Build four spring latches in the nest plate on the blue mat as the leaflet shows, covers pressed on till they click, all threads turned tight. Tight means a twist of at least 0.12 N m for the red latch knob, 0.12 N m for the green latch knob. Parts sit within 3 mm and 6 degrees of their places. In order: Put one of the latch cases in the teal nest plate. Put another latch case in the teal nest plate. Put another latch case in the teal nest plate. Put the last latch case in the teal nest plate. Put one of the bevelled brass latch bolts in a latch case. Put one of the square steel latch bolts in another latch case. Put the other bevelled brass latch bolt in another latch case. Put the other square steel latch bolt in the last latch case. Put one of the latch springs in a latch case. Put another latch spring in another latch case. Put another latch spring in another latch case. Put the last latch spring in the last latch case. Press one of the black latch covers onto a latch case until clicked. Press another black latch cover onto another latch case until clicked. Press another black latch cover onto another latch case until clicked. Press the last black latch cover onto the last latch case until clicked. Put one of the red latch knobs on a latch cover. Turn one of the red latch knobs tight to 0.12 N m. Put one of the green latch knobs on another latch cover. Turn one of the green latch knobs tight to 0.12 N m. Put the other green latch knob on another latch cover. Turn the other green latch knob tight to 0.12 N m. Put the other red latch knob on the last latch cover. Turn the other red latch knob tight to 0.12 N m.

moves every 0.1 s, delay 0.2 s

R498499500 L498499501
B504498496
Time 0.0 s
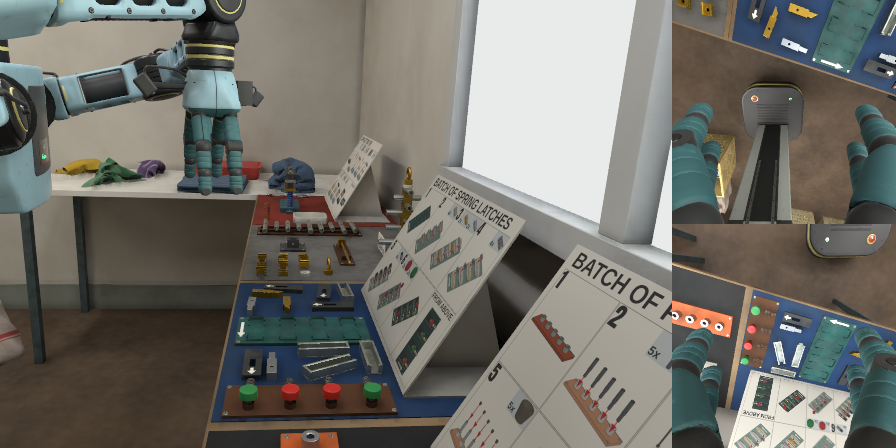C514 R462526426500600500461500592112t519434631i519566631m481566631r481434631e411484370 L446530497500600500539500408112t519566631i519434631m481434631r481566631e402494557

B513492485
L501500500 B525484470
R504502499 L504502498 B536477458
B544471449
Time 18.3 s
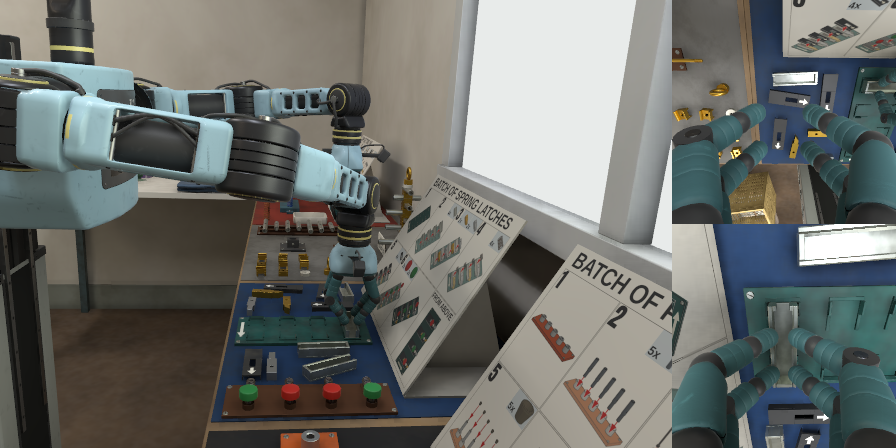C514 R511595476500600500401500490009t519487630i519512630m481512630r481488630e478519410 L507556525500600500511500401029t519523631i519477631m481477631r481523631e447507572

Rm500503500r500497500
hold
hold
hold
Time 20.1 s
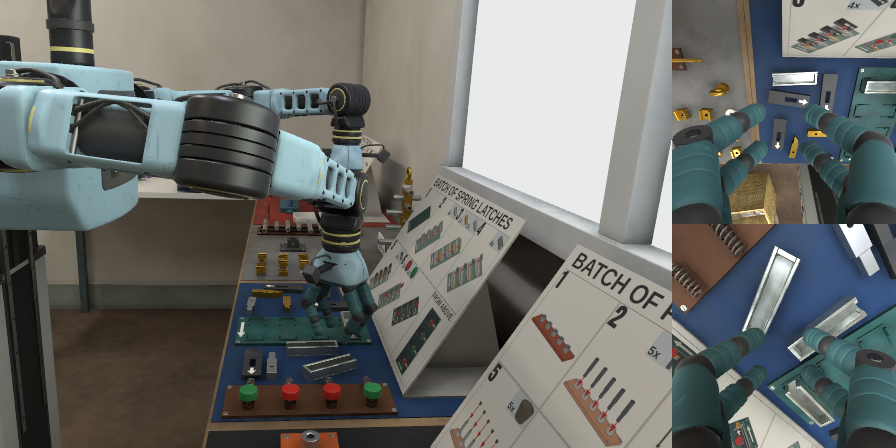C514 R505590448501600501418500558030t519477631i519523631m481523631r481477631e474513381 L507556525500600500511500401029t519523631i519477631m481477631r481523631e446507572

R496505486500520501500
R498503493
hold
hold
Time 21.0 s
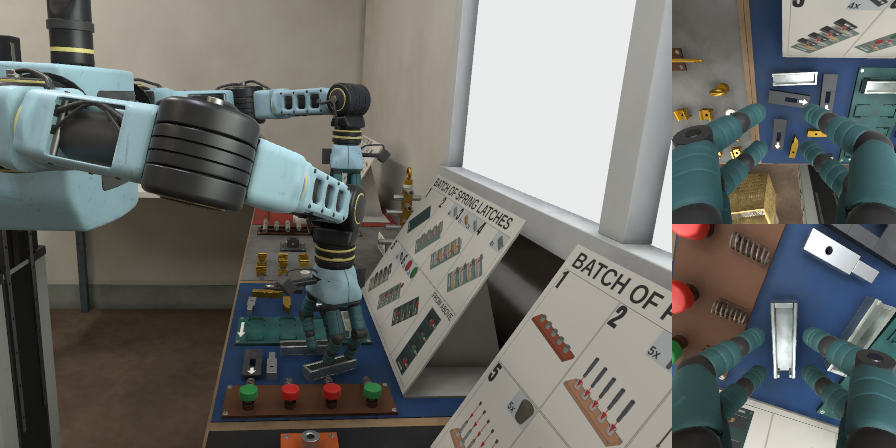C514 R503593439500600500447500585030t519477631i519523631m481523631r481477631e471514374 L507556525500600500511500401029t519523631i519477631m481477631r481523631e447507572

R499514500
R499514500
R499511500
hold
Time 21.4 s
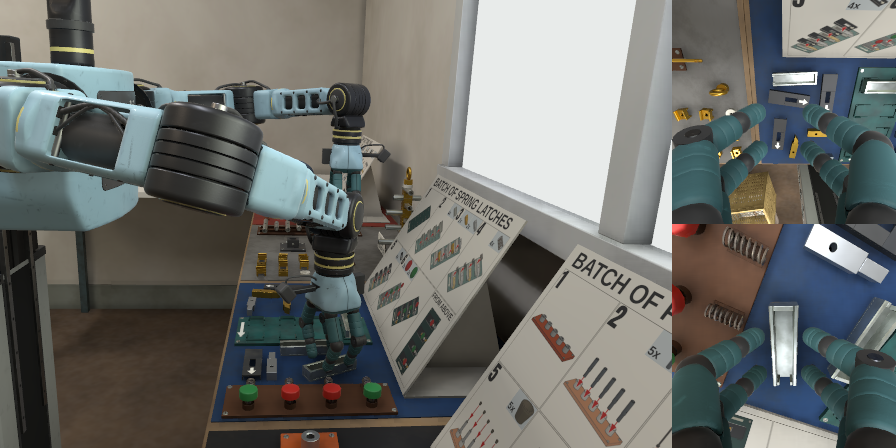C514 R503596439500600499447501585030t519477631i519523631m481523631r481477631e471515375 L507556525500600500511500401029t519523631i519477631m481477631r481523631e447507572

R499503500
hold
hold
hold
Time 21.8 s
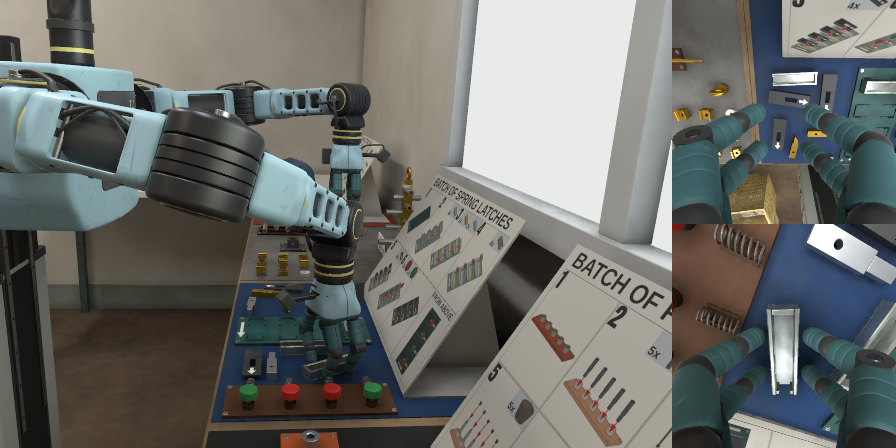C514 R503599439500600499447501585030t519477631i519523631m481523631r481477631e472516375 L507556525500600500511500401029t519523631i519477631m481477631r481523631e447507572

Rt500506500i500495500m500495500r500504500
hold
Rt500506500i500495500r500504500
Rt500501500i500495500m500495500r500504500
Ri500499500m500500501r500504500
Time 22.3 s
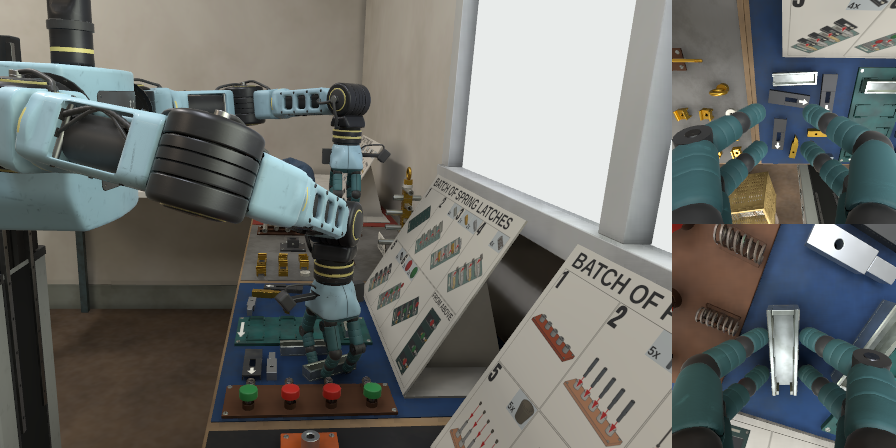C514 R503599439500600499447501585022t519481631i519520631m481520631r481479631e471516375 L507556525500600500511500401029t519523631i519477631m481477631r481523631e447507572

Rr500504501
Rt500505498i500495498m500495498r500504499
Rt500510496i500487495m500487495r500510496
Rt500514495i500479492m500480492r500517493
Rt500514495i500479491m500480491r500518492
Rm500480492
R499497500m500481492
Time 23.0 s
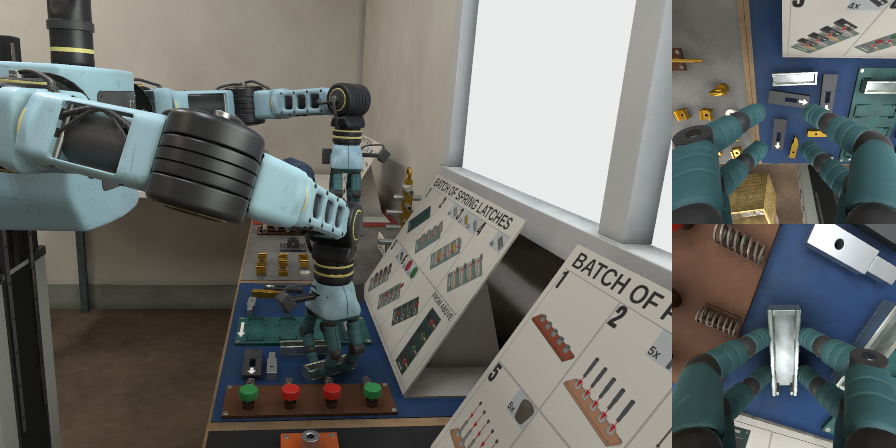C514 R503599439500600499447501585019t519483631i519518631m481518631r481483631e472516375 L507556525500600500511500401029t519523631i519477631m481477631r481523631e447507572

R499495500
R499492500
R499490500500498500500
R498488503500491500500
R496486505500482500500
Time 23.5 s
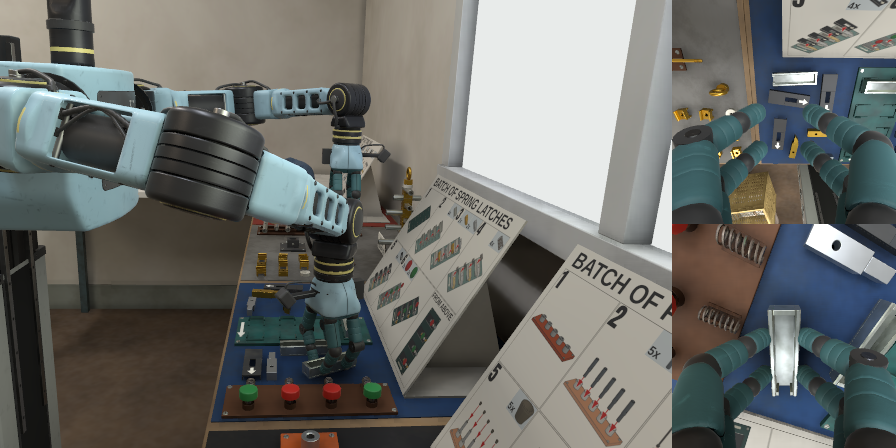C514 R503597439500600499447501585018t519483631i519518631m481518631r481483631e471516375 L507556525500600500511500401029t519523631i519477631m481477631r481523631e447507572

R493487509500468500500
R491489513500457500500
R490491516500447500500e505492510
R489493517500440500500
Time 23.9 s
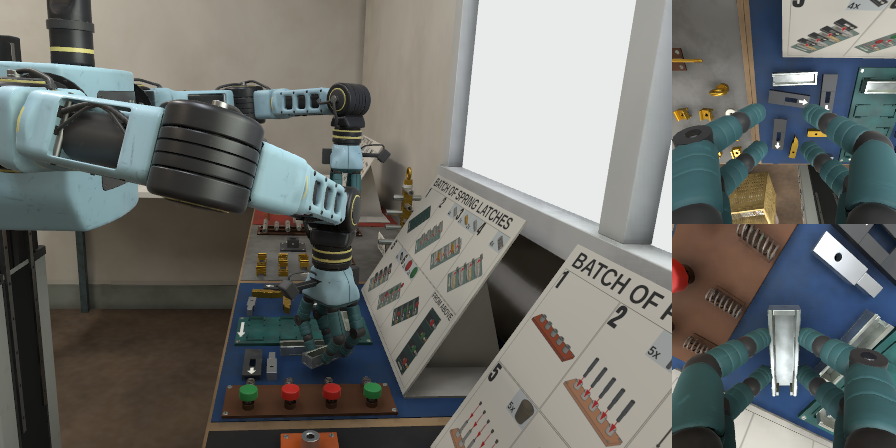C514 R502594441500600499433501575018t519483631i519518631m481518631r481483631e472514375 L507556525500600500511500401029t519523631i519477631m481477631r481523631e447507572

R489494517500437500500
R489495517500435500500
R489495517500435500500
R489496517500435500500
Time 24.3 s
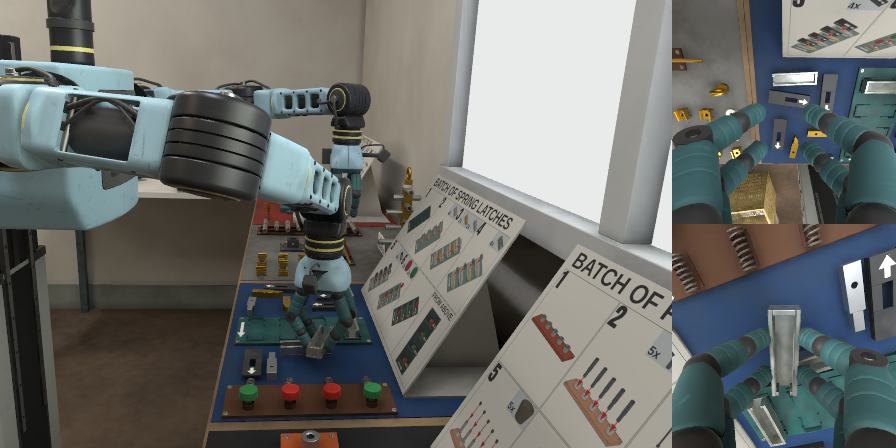C514 R499591447500600500401500511018t519483631i519518631m481518631r481483631e473512378 L507556525500600500511500401029t519523631i519477631m481477631r481523631e447507572

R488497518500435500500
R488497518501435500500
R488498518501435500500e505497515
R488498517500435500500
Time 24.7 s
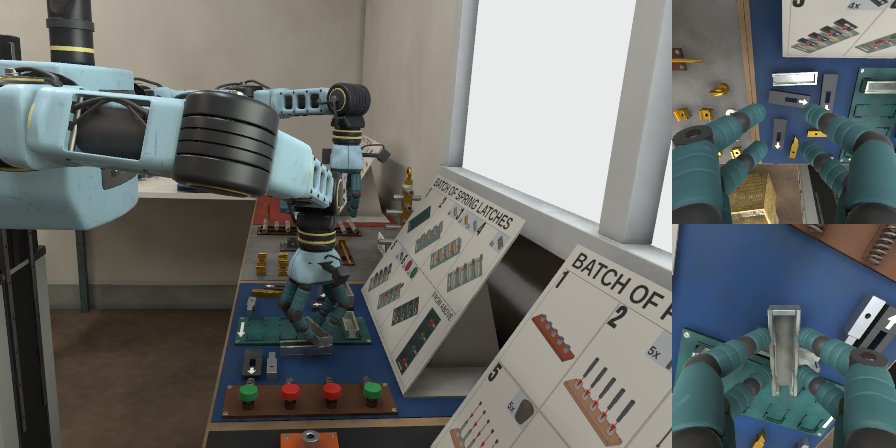C514 R496590453500600500419500442018t519483631i519518631m481518631r481483631e475512382 L507556525500600500511500401029t519523631i519477631m481477631r481523631e447507572

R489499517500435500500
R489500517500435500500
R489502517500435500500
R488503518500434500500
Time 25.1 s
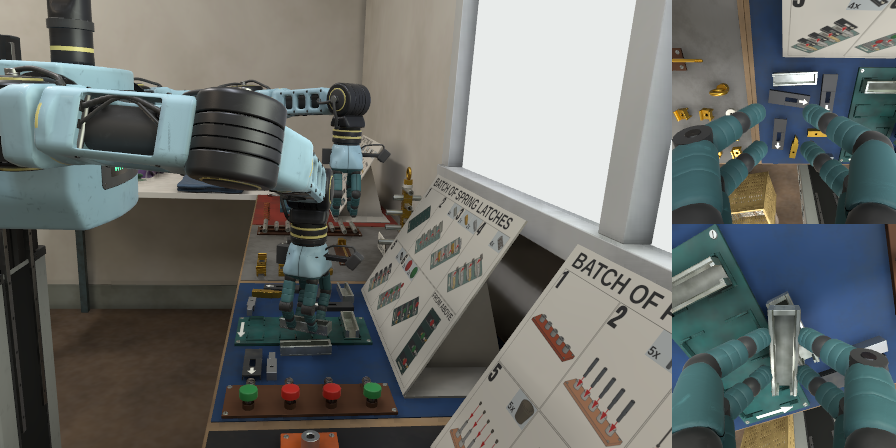C514 R493590458500600500470500404018t519483630i519518631m481518631r481483631e476511387 L507556525500600500511500401029t519523631i519477631m481477631r481523631e447507572

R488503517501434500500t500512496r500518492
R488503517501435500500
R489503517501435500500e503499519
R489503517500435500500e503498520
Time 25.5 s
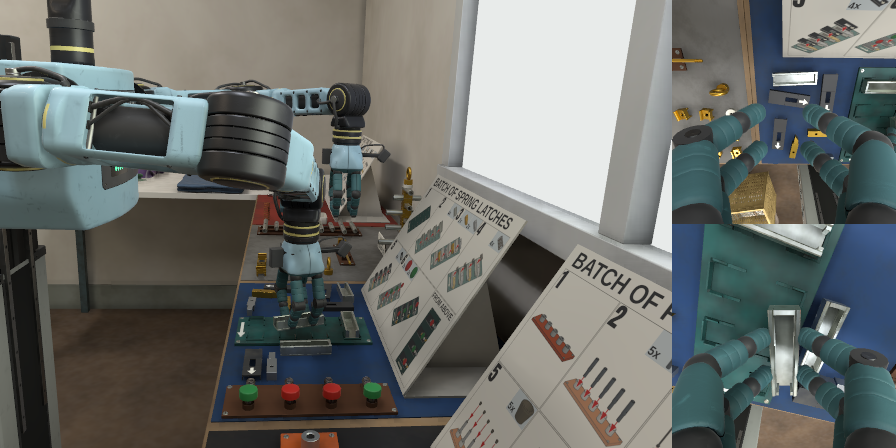C514 R489591465500600500551500414018t519483631i519518631m481518631r481483631e478512392 L507556525500600500511500401029t519523631i519477631m481477631r481523631e447507572

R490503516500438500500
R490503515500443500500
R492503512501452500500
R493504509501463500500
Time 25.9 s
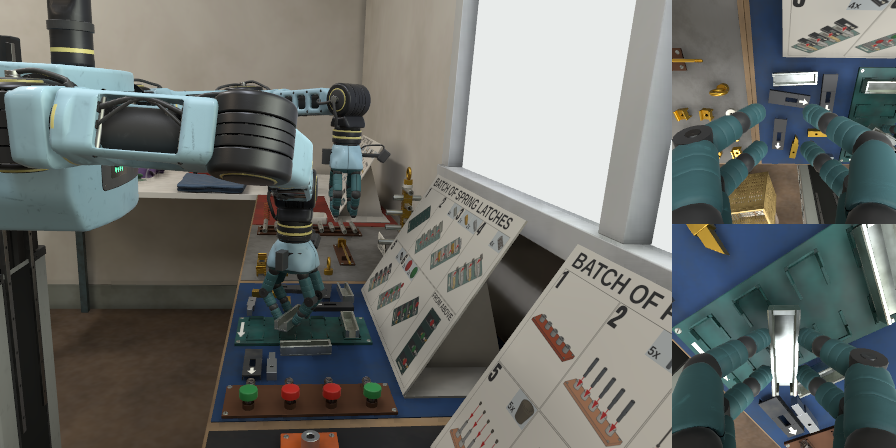C514 R486592470500600500595500469018t519483631i519518631m481518631r481483631e479512398 L507556525500600500511500401029t519523631i519477631m481477631r481523631e447507572

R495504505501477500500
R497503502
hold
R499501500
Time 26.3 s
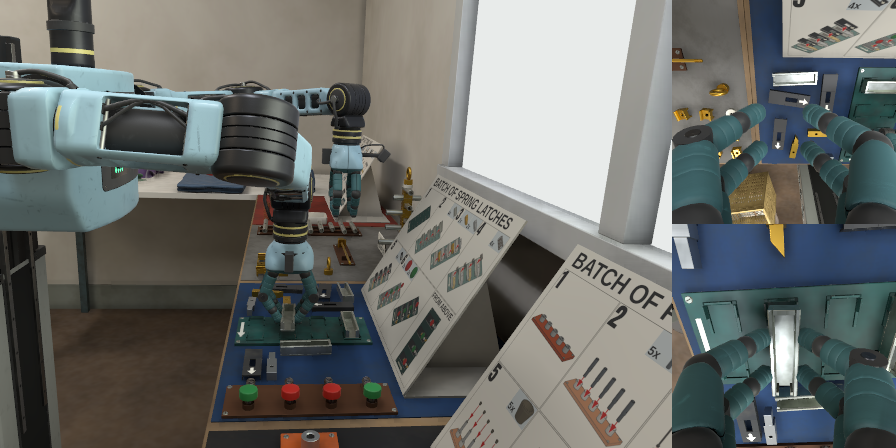C514 R484594473500600500600500507018t519483631i519518631m481518631r481483631e479513401 L507556525500600500511500401029t519523631i519477631m481477631r481523631e447507572

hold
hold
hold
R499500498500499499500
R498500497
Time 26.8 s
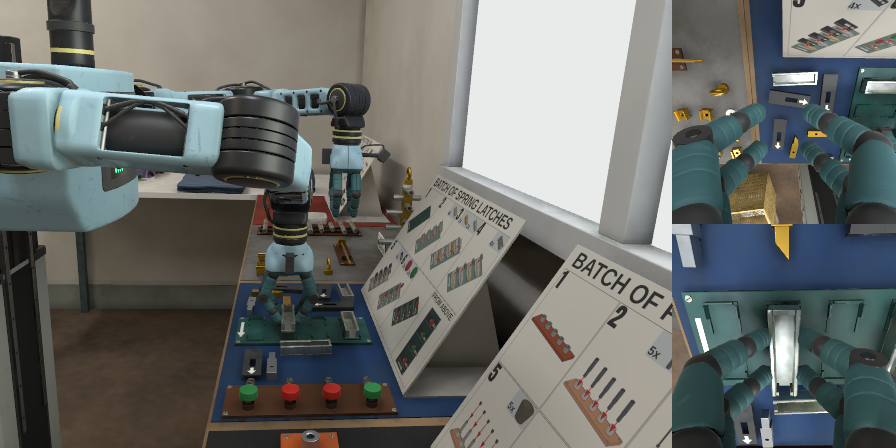C514 R484594474500600500599500510018t519483631i519518631m481518631r481483631e479513402 L507556525500600500511500401029t519523631i519477631m481477631r481523631e447507572

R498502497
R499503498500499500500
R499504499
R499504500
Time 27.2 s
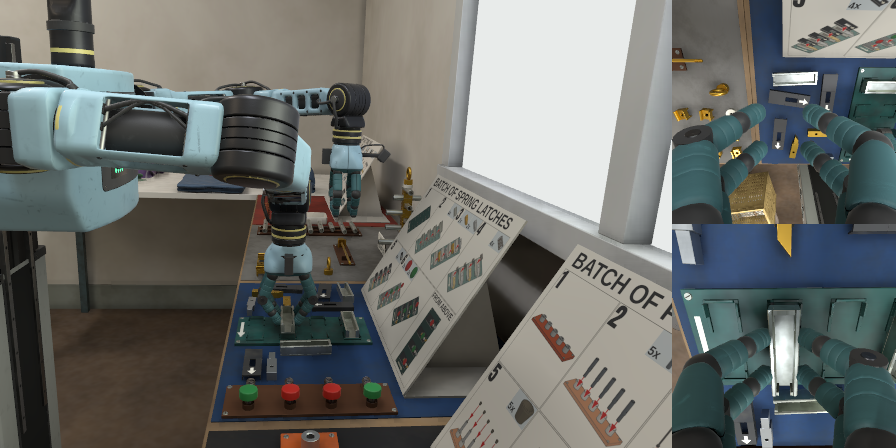C514 R483595473500600500599500511018t519483631i519518631m481518631r481483631e479513401 L507556525500600500511500401029t519523631i519477631m481477631r481523631e447507572

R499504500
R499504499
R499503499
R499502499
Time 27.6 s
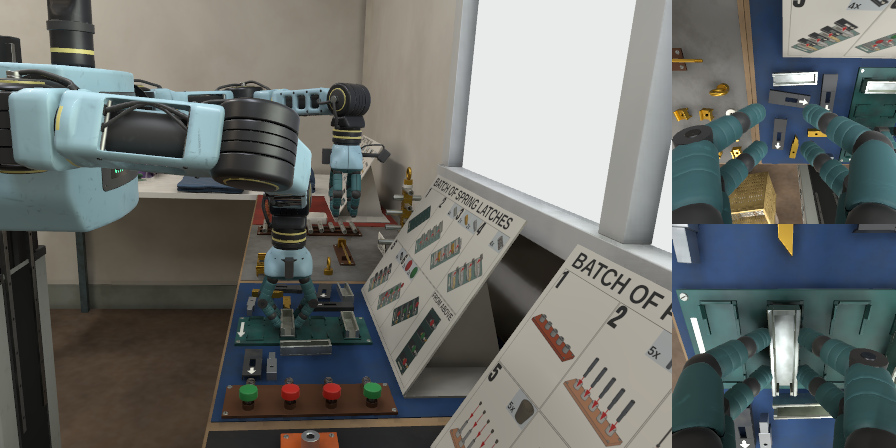C514 R483596473500600500599500512018t519483631i519518631m481518631r481483631e479514402 L507556525500600500511500401029t519523631i519477631m481477631r481523631e447507572

hold
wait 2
R499500499t500509497i500485494m500485494r500514494
Rt500503499i500495498m500495498r500505498
Rt500499500i500501500m500501500r500499500
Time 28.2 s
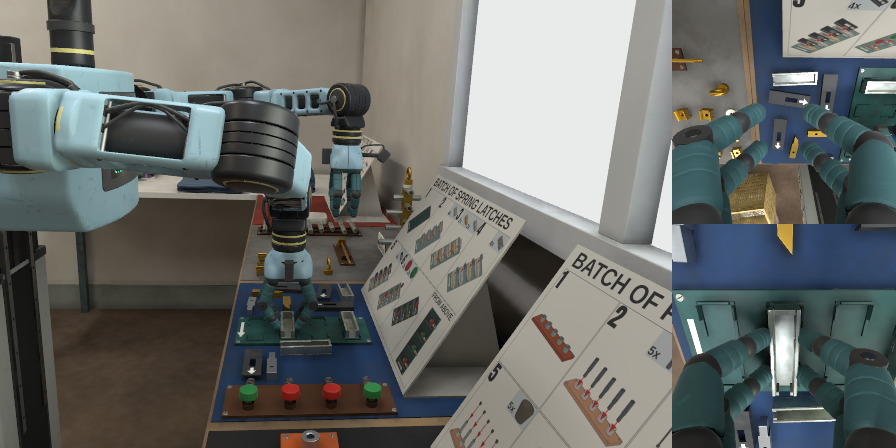C514 R484597473500600500599500512018t519483631i519518631m481518631r481483631e479514402 L507556525500600500511500401029t519523631i519477631m481477631r481523631e447507572

Rt500497500i500503500m500503500r500497500
Rt500496500i500504500m500504500r500496500
hold
Ri500502500m500502500
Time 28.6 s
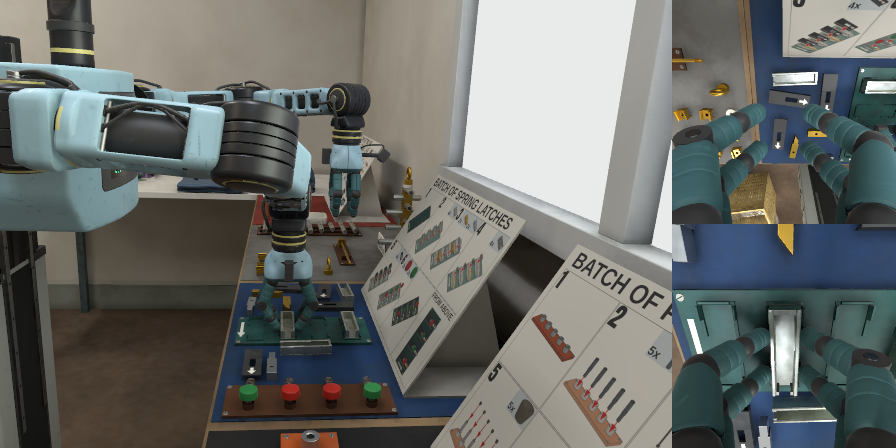C514 R483598473500600500599500512023t519481631i519520631m481520631r481481631e479515402 L507556525500600500511500401029t519523631i519477631m481477631r481523631e447507572

Rt500498500
Rr500499500
R499499500
hold
R499496500m500501500
R500492499500501499500r500499500
R502486496500508500500
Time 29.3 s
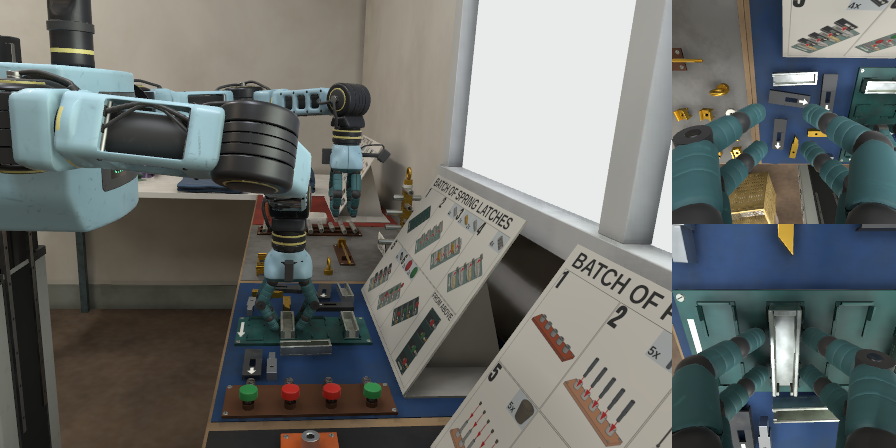C514 R483597473500600500599500512029t519477631i519523631m481522631r481478631e479515402 L507556525500600500511500401029t519523631i519477631m481477631r481523631e447507572

R505483492500517500500
R510483486500529500500
R516486479500539500500
R522490473500548500500
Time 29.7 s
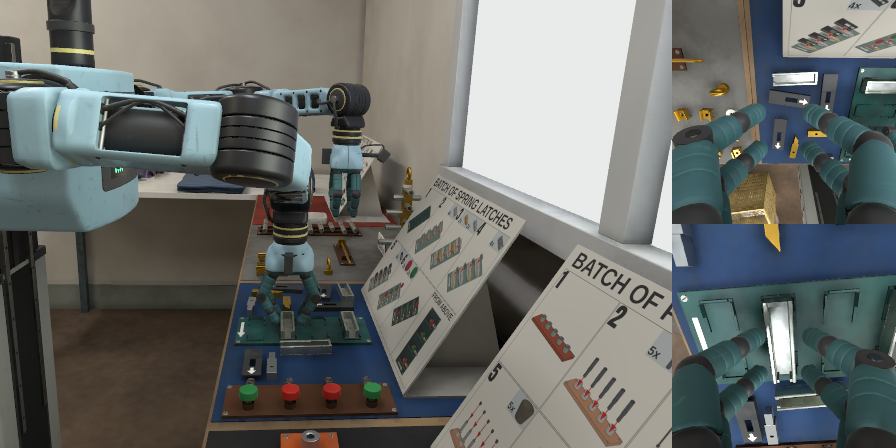C514 R485593472500600500600500501029t519477631i519523631m481523631r481477631e479513400 L507556525500600500511500401029t519523631i519477631m481477631r481523631e447507572

R525494470500554500500
R525498469500558500500
R524501471500558500500e496499481
R520503475500556500500
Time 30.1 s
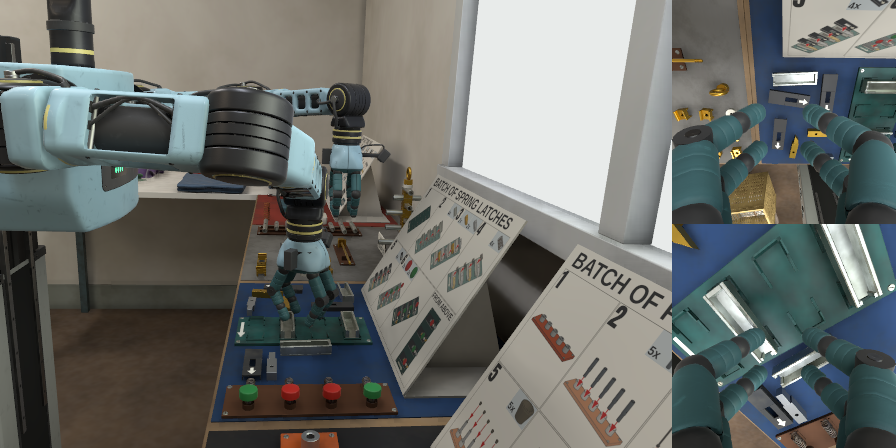C514 R492590464500600500586500449029t519477631i519523631m481523631r481477631e478511393 L507556525500600500511500401029t519523631i519477631m481477631r481523631e447507572

R517504479500552500500
R512504484500543500500
R509502488500533500500
R505501493500521500500
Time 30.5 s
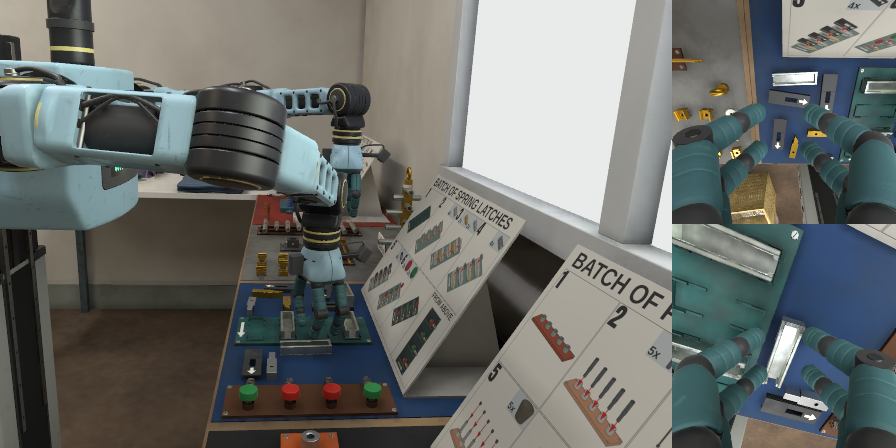C514 R498591456500600500540500408029t519477631i519523631m481523631r481477631e476511387 L507556525500600500511500401029t519523631i519477631m481477631r481523631e447507572

hold
hold
hold
hold
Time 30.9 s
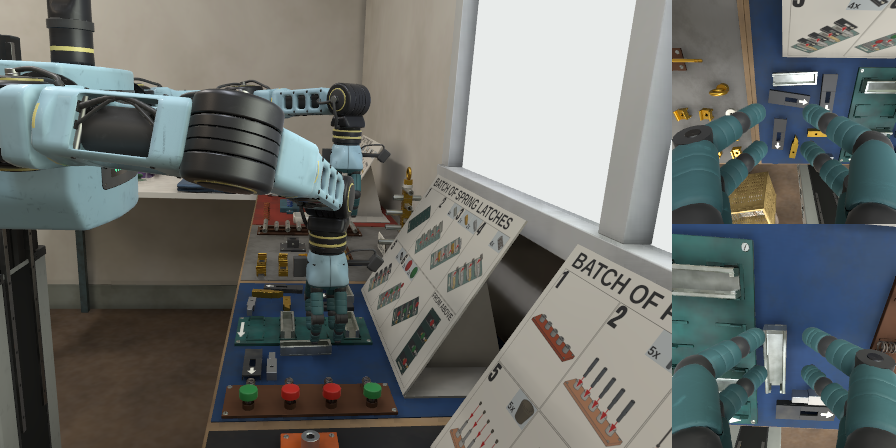C514 R500592454500600500518500402029t519477631i519523631m481523631r481477631e476512385 L507556525500600500511500401029t519523631i519477631m481477631r481523631e447507572

R495499500
R491499500500500500500
R485499501500501500500
R481500501
R482500501500501500500
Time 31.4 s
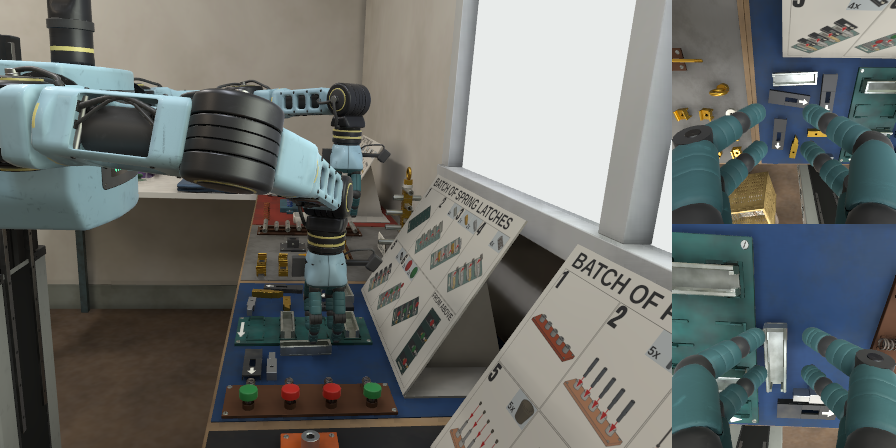C514 R499592454500600500517500401029t519477631i519523631m481523631r481477631e476512385 L507556525500600500511500401029t519523631i519477631m481477631r481523631e447507572

R485500501
R490499501
hold
hold
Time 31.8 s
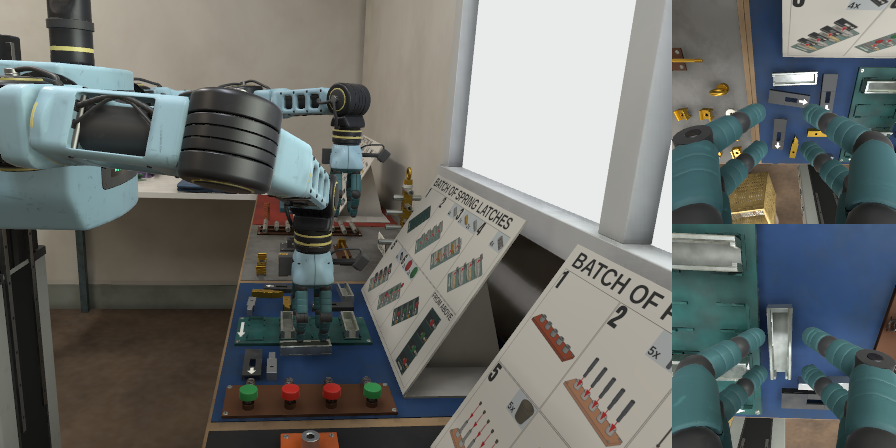C514 R494592454500600500516500401029t519477631i519523631m481523631r481477631e475512384 L507556525500600500511500401029t519523631i519477631m481477631r481523631e447507572

hold
R499500499
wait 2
R499503500499501500500
R499507500
R499513500
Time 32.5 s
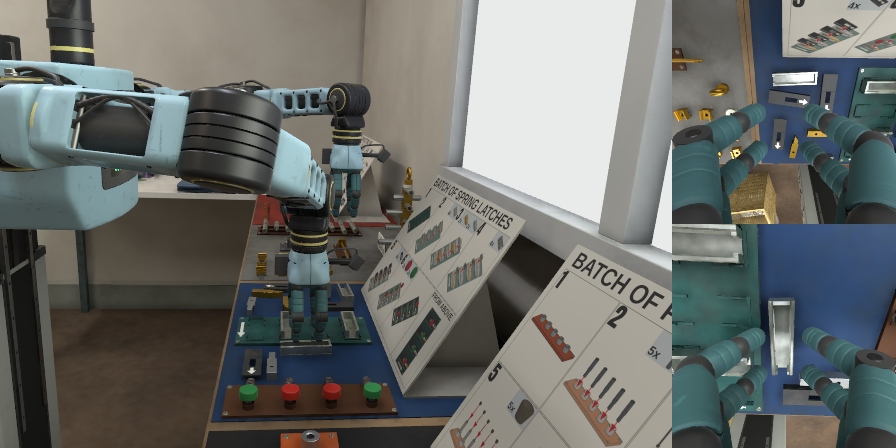C514 R493592454500600500516500401029t519477631i519523631m481523631r481477631e475511384 L507556525500600500511500401029t519523631i519477631m481477631r481523631e447507572

R500517500
R499516499
R499513499
hold
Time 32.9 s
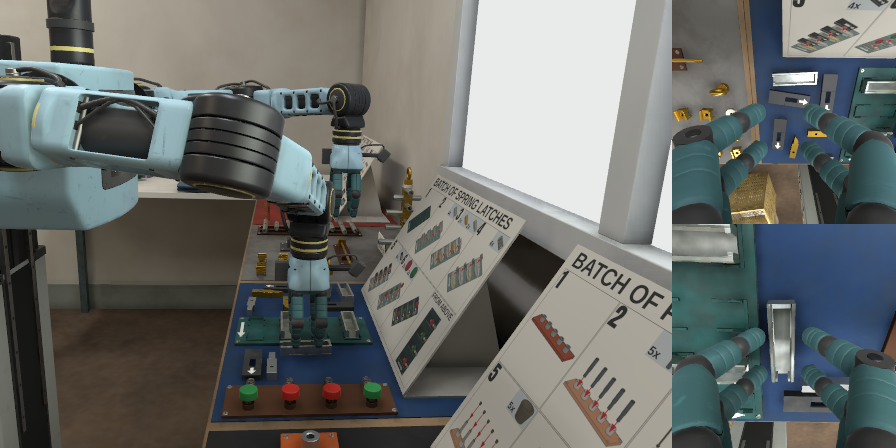C514 R493595454500600499515499401029t519477631i519523631m481523631r481477631e476513385 L507556525500600500511500401029t519523631i519477631m481477631r481523631e447507572

R499503500
hold
hold
Rt500499501
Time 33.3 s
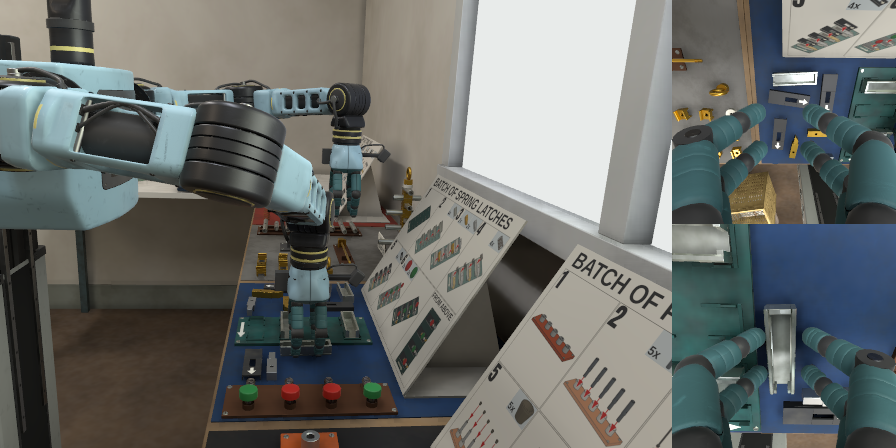C514 R493599454500600499515499401029t519478631i519523631m481523631r481477631e476515386 L507556525500600500511500401029t519523631i519477631m481477631r481523631e447507572

hold
R499501500t500498501
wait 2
Rt500504500i500495500m500495500r500504500
Rt500505500
Rt500502500
Rt500498500i500495500m500495500r500504500
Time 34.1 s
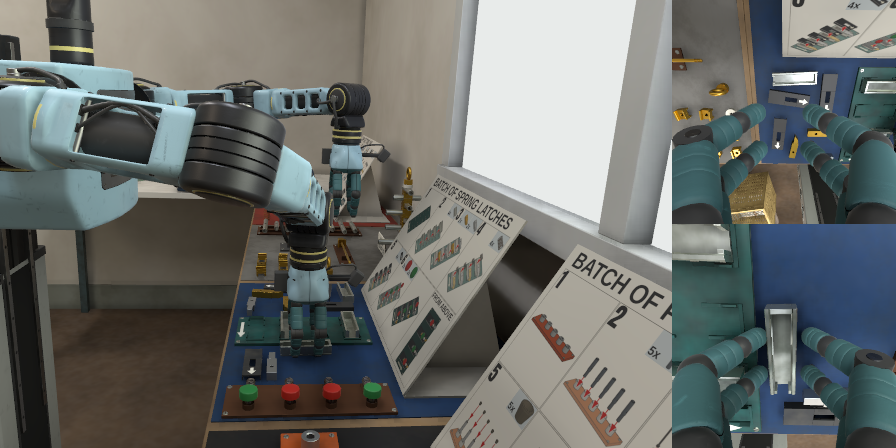C514 R493599455500600500515500401025t519480631i519521631m481522631r481478631e476515386 L507556525500600500511500401029t519523631i519477631m481477631r481523631e447507572

Ri500500499m500500501r500504500
Rt500501500i500499500m500499500r500499500
Rt500506498i500492497m500493497r500507497
Rt500511497i500484495m500485494r500514495
Rt500514495i500480491m500480491r500519492
Ri500481492m500481492
R499497500t500512496r500518493
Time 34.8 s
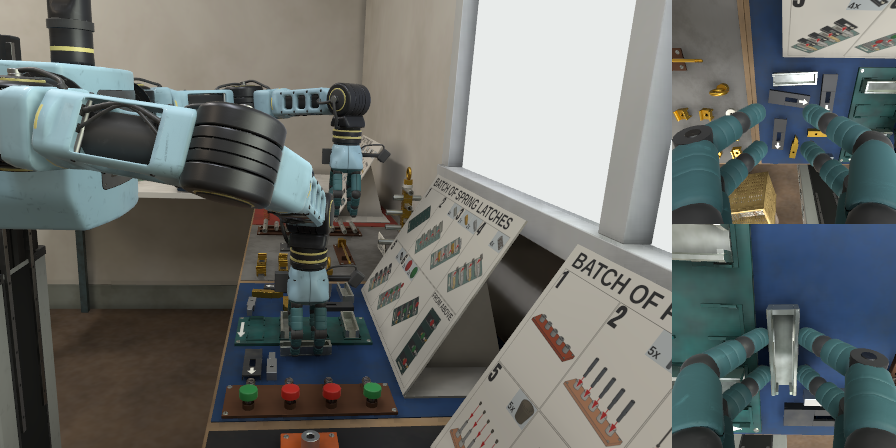C514 R493599455500600499515499401020t519481631i519518631m481518631r481481630e476515386 L507556525500600500511500401029t519523631i519477631m481477631r481523631e447507572

R499494500m500482493
R499490500
R498486500
R494483503500496500500
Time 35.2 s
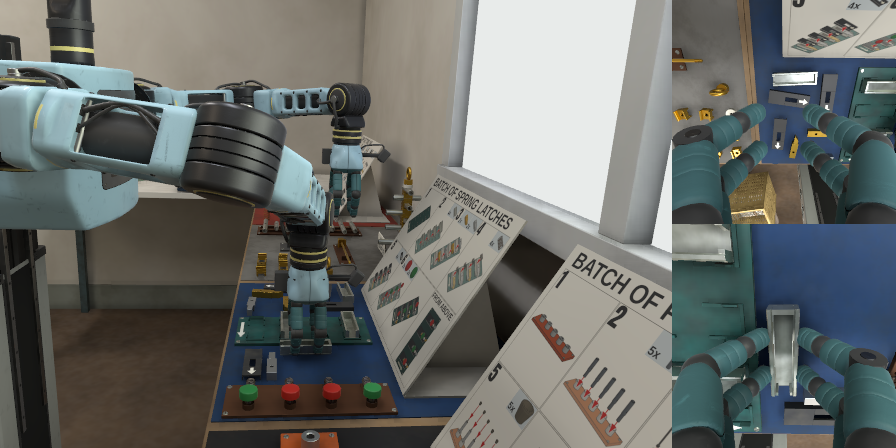C514 R493599455500600499515499401018t519482630i519517631m481517630r481482630e476515386 L507556525500600500511500401029t519523631i519477631m481477631r481523631e447507572

R489481507500488500500
R483482511500477500500e503489506
R477486516500466500500e503490511
R473490518500455500500e504492516
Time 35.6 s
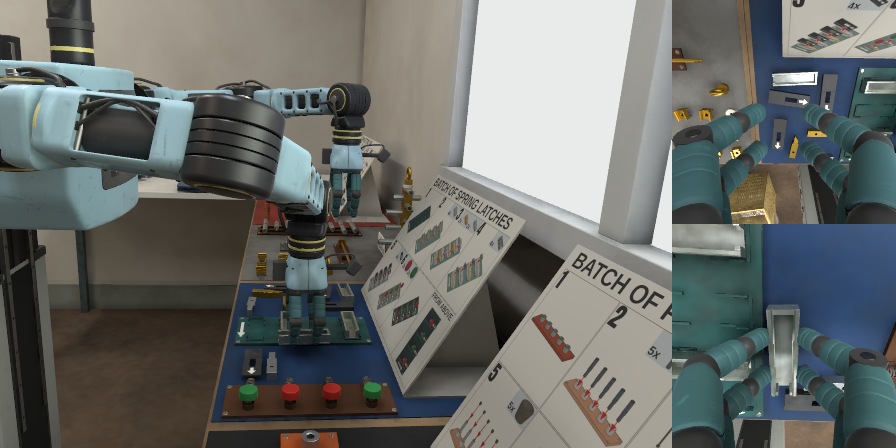C514 R492594456500600499519500402018t519482630i519517631m481517630r481482630e476513385 L507556525500600500511500401029t519523631i519477631m481477631r481523631e447507572

R471494520500448500500
R470497520500443500500
R470500520500442500500
R471503519500443501500
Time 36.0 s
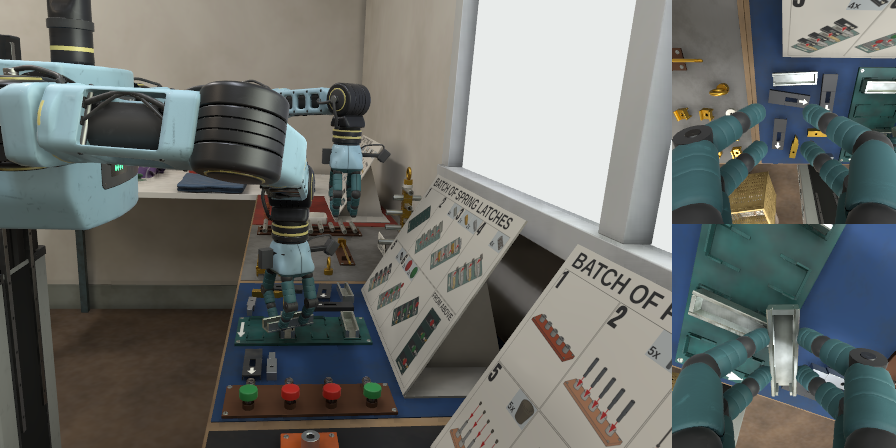C514 R484590461500600499560499420018t519482630i519517631m481517630r481482630e477510390 L507556525500600500511500401029t519523631i519477631m481477631r481523631e447507572

R473504518500445501500
R476506516501452501500
R481507513501461501500
R486508509501473500500
